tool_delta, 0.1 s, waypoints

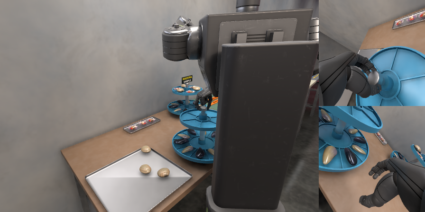R 407 433 888, 0 100 0, -87 0 50, 49, tips 13 9 104, 20 70 105, 5 70 105, -8 34 55, -18 33 50. L 200 321 796, 2 100 -3, 100 -1 4, 26, tips 12 -20 104, 20 -59 105, 5 -58 104, -8 -36 47, -18 -35 43. Base. Camera 566, -2 35 94, 100 5 0

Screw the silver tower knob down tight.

R500501500501500500501t499501500i500500500m500500500l500500500 L501502499500500570486t501500500i500500501m500501500r500500500l500500500 B500500500
